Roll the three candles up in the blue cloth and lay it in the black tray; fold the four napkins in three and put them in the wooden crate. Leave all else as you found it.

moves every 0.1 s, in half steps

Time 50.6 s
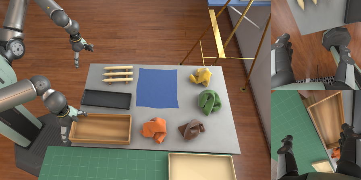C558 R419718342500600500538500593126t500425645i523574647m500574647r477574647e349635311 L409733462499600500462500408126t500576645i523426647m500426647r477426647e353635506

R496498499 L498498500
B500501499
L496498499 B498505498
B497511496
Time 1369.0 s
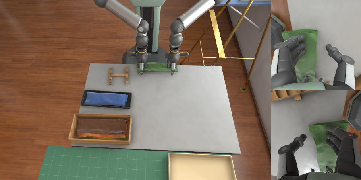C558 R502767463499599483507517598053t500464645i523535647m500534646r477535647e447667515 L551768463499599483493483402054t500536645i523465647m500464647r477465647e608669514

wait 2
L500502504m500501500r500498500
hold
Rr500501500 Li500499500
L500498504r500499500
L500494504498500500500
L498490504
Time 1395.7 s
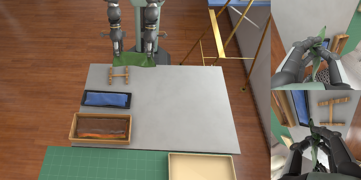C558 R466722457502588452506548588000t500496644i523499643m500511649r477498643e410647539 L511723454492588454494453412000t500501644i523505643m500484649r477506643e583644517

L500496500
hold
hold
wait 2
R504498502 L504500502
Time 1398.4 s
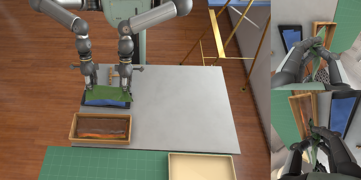C558 R430722396502588453506547588000t500496644i523499643m500511649r477498643e376647481 L476723393492588454494453412000t500501644i523505643m500484649r477506643e549644460

B548476499
B543478499
B537481500
B531484500
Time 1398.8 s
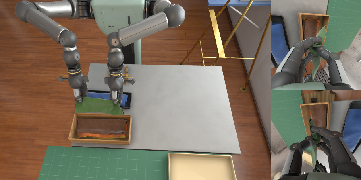C558 R420723379502588453507547588000t500496644i523499643m500511649r477498643e365647463 L465723376492588454494453412000t500501644i523505643m500484649r477506643e538644441

B525487500
B519491500
B511495500
hold
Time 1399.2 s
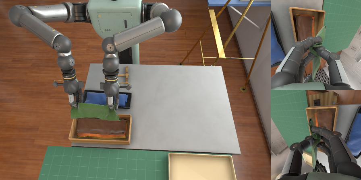C558 R416722372502588453507547588000t500496644i523499643m500511649r477498643e360647454 L461723369492588454494453412000t500501644i523505643m500484649r477506643e533644433

hold
hold
hold
hold
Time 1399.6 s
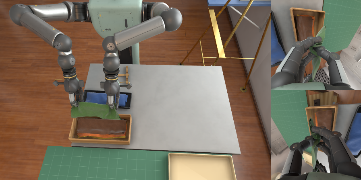C558 R416722373502588453506547588000t500496644i523499643m500511649r477498643e360647454 L461722370492588454494453412000t500501644i523505643m500484649r477506643e533644433

hold
hold
hold
hold
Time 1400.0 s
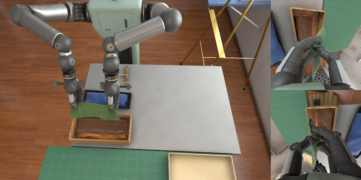C558 R416722373502588453506547588000t500496644i523499643m500511649r477498643e360647454 L461723370492588454494453412000t500501644i523505643m500484649r477506643e533644433

hold
hold
R502502498 L502502498
R504508494 L504508496
R505512488 L505512492
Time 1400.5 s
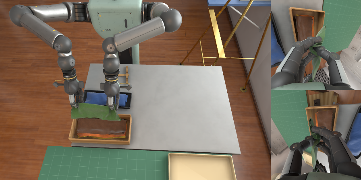C558 R416723372502588453506547588000t500496644i523499643m500511649r477498643e361647454 L461723369492588454494453412000t500501644i523505643m500484649r477506643e533645432

R507516484 L507516487
R509520481502500500500 L509518483
R509522479 L509520481502500500500
R509522479 L509522481
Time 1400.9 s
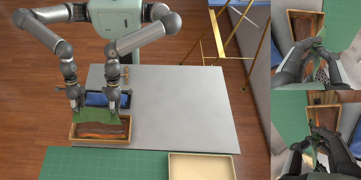C558 R418728367502589454507546588000t500496644i523499643m500511649r477498643e364650450 L463728365492589454494454411000t500501644i523505643m500484649r477506643e533648431

R507522480500498500500 L507522484
R507522482 L507524486
R505526486502500500500 L505526490500500500500
R503528490 L503528492
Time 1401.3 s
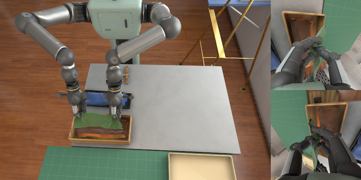C558 R419733363502589455506545589000t500496644i523499643m500511649r477498643e366653447 L464734361492589455494454411000t500501644i523505643m500484649r477506643e533651429

R501530492 L501528492502500500500
R502530494 L502530494
R502530496502500500500 L502530496
R502530498 L502530496
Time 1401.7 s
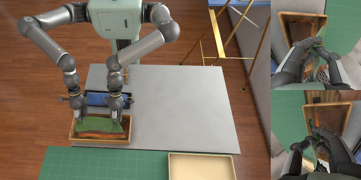C558 R419740361502590455506544589000t500496644i523499643m500511649r477498643e367657444 L464740360492589456494455411000t500501644i523505643m500484649r477506643e532655427

R500526498 L500526496
R500518498 L500520498
R500512498 L500514500502500500500
hold
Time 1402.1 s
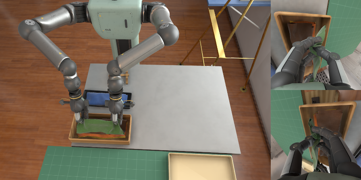C558 R419745360502590456506544590000t500496644i523499643m500511649r477498643e368659443 L464745359492590457494456410000t500500644i523505643m500484649r477506643e531658426

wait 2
L502498502
hold
R500500502 L502500502
R500504504502500500500 L502502504
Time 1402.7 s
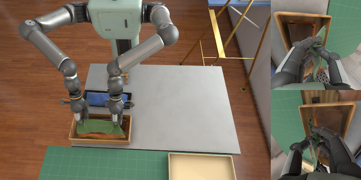C558 R419746360502590456506544590000t500496644i523499643m500511649r477498643e368660443 L464746359492590457494456410000t500500644i523505643m500484649r477506643e531658426

R500506504 L500506504
R502508504502500500500 L500510504502500500500
R502512504504500500500e508502495 L502512504
R500514506 L502514504504500500500
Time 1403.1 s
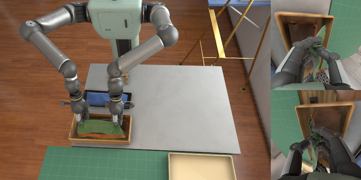C558 R419748361502591458506542591000t500496644i523499643m500511649r477498643e368660442 L464748359492590458494458410000t500500644i523505643m500484649r477506643e531660425

R500512506504500500500 L502514506504500500500
R501512508506500500500 L501514508506500500500
R501512508508500499500 L501514508508500499500
R503512508508500499500 L503512508508500499500
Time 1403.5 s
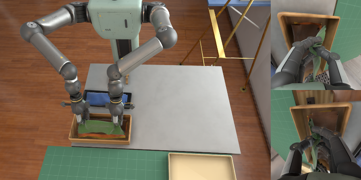C558 R419751362503593463506537593000t500496644i523499643m500511649r477498643e369661441 L464752360493592463494462408000t500500644i523505643m500484649r477506643e530661425

R503512508510500499500 L503512508510500499500
R503512508510500499500 L501512510510500499500
R501512510512500499500 L501512508512500499500
R501512508514500499500 L501512508514500499500
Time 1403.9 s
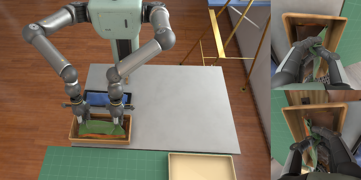C558 R419755363503596471507529595000t500496644i523499643m500511649r477498643e371663440 L464755362493595471494471405000t500500644i523505643m500484649r477506643e528663424

R500510506514500499500 L502512506514500499500
R502510506514500499500 L502512506514500499500t500487493
R500510506514500499500 L502510506514500499500
R500508506512500499500 L500508506512500499500
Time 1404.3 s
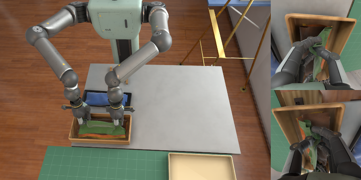C558 R419757364504598481507519598000t500496644i523499643m500511649r477498643e375664437 L464758363494598481493481402000t500500644i523505643m500484649r477506643e524666423

R500506504510500499500 L500506504510500501500
R502504504508500499500 L500504504508500499500
R502502504506500500500 L502502504504500500500
hold
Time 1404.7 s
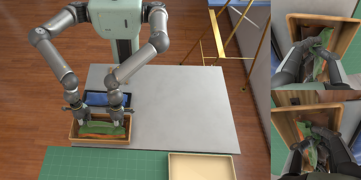C558 R419759365505599486507513599000t500496644i523499643m500512649r477498643e378665436 L464759363494599486493485401000t500500644i523505643m500484649r477506643e521667423

hold
L500498502500500500500
hold
hold
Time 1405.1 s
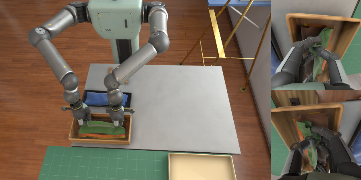C558 R419759365505599486507513599000t500496644i523499643m500512649r477498643e378665436 L464759363494599486493486401000t500500644i523505643m500484649r477506643e521667423

hold
R500496502 L502498502
R500494502 L502496502
R500492502 L502494502
R502492500498500502500 L500492504502500500500
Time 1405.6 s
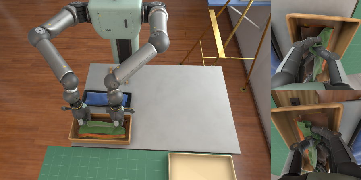C558 R419758365505599486507513599000t500496644i523499643m500512649r477498643e378665436 L464759363494599486493486401000t500500644i523505643m500484649r477506643e521667423

R502490500 L500492504
R500492502 L500492502t500488493
R500492502t500508496i500503501m500487494r500503501 L502492500t500494496i500496501m500516494r500496501
Rt500502499i500505502m500491496r500506502 Lt500500499i500494502m500514496r500493502
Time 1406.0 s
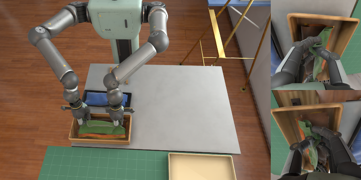C558 R419756364504599486507514599000t500496644i523500644m500512649r477499644e378664436 L464757363494599487493487401000t500501644i523504643m500484649r477504644e520666423

R502496500t500493501i500511503m500498497r500511503 L502496500t500508501i500488503m500509497r500487503
R502496500t500495501i500506502m500495497r500507502 Lt500506502i500493503m500511497r500492503
R500496500t500492501i500507501m500498497r500507501 L500496500t500509502i500492502m500508497r500492502
R500494500t500495501i500502501m500498498r500503501 L500494502i500497501m500508497r500497501
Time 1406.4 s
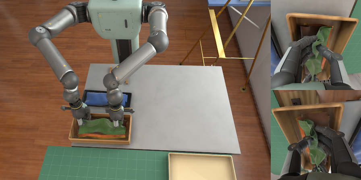C558 R419756364504599486507514599002t500489645i523509646m500509646r477508646e379664436 L464757362494599487493487401001t500509646i523494647m500491648r477494647e520666423

R500494502t500493500i500505500m500503499r500505500 L502492504t500508500i500494500m500503497r500495500e494494502
R500492504498500500500t500498500i500502500m500503500r500503500 L502492504t500503499i500499500m500503497r500499500
R500490504t500496500i500505500m500506501r500505500 L500490504498500500500t500505499i500496500m500498498r500496500
R502490504t500499500i500503500m500503501r500503500 L500490504t500500499i500498500m500496501r500498500
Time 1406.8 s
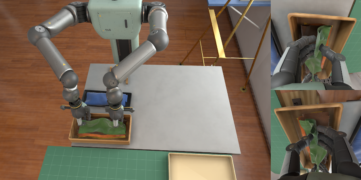C558 R419754364504599485507515599010t500485645i523513646m500513646r477513646e378663436 L464755363494599486493486401004t500515645i523490647m500493645r477490647e520664424

R502490506498500500500t500496500i500506500m500505500r500505500 L502490504498500500500t500502500i500495500m500492502r500495500
R502490506t500499500i500502500m500502500r500502500 L502492506t500501500i500497500m500494502r500497500
R500490506t500496500i500504500m500505500r500504500 L500490506498500500500t500504500i500494500m500493501r500494500
R500490504498500500500t500494500i500505500m500506500r500506500 L500490506t500507500i500492500m500492500r500492500
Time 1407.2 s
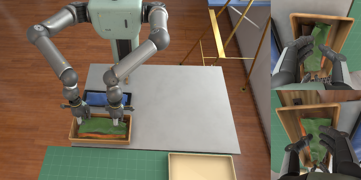C558 R419753365504599484507516599017t500482645i523517646m500517646r477517646e377662437 L464753363494599485493485401014t500517645i523485646m500485647r477485647e521663424

R500490506i500505500 L502490506498500500500t500507500i500492500m500492500r500492500
R502490506498500500500t500499500i500501500m500501500r500501500 L502492506496500500500t500501500i500499500m500499500r500499500
R502490506496500500500t500498500i500502500m500502500r500502500 L502492506t500502500i500498500m500498500r500498500
R501492508t500498500 L503492508t500502500i500498500m500498500r500498500
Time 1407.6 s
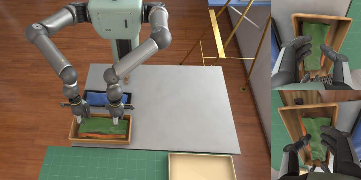C558 R419751365504598482507518598025t500478645i523520646m500520646r477520646e376661438 L464752364494598483493483402022t500521645i523481646m500481647r477481647e523662424

R501492508498500500500 L501492508498500500500
R500492506498500500500i500501500 L500492506i500499500r500499500
R500494504i500501500 L500492504i500499500m500499500r500499500
R500496504 L500494504498500500500t500501500m500499500
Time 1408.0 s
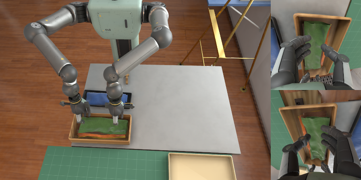C558 R419750366504598481506519598027t500477645i523522646m500522646r477522646e375661439 L464751365494598482493482402026t500523645i523479647m500479647r477479647e524661425

hold
L502498504
hold
hold
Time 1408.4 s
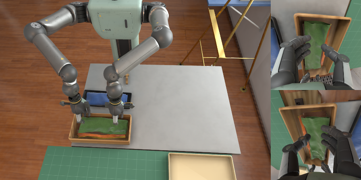C558 R419750366504598481506519598027t500477645i523522646m500522646r477522646e374661439 L464751365494598482493481402028t500523645i523478647m500478647r477478647e524661425

R500494504498500500500t500498500i500501500m500502500r500502500 L502494502500500502500t500501500i500498500m500499500r500498500
R500488506i500502500 L504488504
R501482508498500498500t500496500i500504500m500504500r500504500 L505482508498500502500t500504500i500496500m500496500r500496500
R499478508496500498500t500498500i500502500m500501500r500501500 L505478510496500502500t500501500i500499500m500499500r500499500
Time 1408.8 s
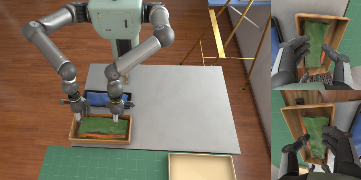C558 R419747367504598479507520598033t500474645i523524646m500524646r477524646e373660440 L465748366493598481493480402032t500525645i523476647m500476647r477476647e526660425

R497474510t500496500i500504500m500504500r500504500 L507474510496500502500t500504500i500497500m500496500r500496500
R497472510496498498500t500498500i500501500m500501500r500501500 L507472508496500502500t500501500i500499500m500499500r500499500
R499472510t500496500i500504500m500505500r500505500e491484511 L507470508496500502500t500505500i500496500m500496500r500496500
R495472510496500498500t500499500i500501500m500501500r500501500e491484511 L507470510496500502500t500501500i500499500m500499500r500499500
